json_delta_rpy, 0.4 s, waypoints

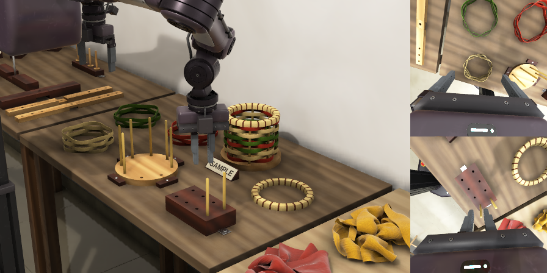R 294 -326 174, 0 0 -100, 88 -48 0, 22. L 372 283 237, 0 0 -100, 26 -97 0, 110. Base. Camera -565 -1444 821, 56 73 -39, 79 -61 -1

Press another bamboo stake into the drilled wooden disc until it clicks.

{"right": {"position": {"x": -10.1, "y": -30.1, "z": -66.4}, "rotation": {"roll": 0.0, "pitch": 0.0, "yaw": 1.0}}, "left": {"position": {"x": 0.8, "y": 0.3, "z": -0.5}}}
